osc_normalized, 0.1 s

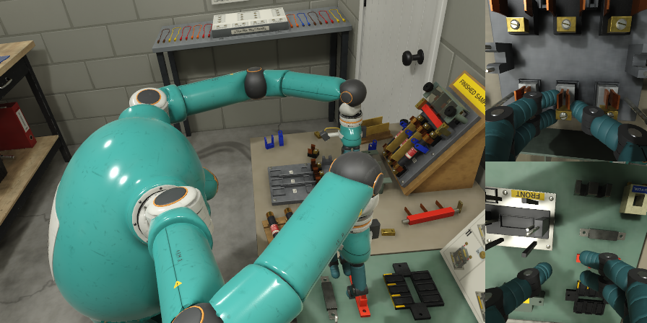R 329 -406 173, -1 0 -100, 13 99 0, 28, tips 0 -23 145, 12 22 147, -12 22 147. L 582 20 42, -3 -8 -100, 32 94 -8, 10, tips 0 13 145, 12 -13 146, -12 -15 147. Base. Camera 82 -790 772, 18 79 -59, 95 -30 -11

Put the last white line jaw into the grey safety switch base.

[0.000, 0.000, 0.000, 0.000, 0.000, 0.000, 0.56, 0.000, 0.000, 0.000, 0.000, 0.000, 0.000, 0.000, 0.000, 0.000, 0.002, -0.003, -0.007, 0.000, 0.000, 0.000, 1.00, 0.000, 0.000, 0.000, 0.000, 0.000, 0.000, 0.000, 0.000, 0.000, 0.000, 0.000, 0.000]
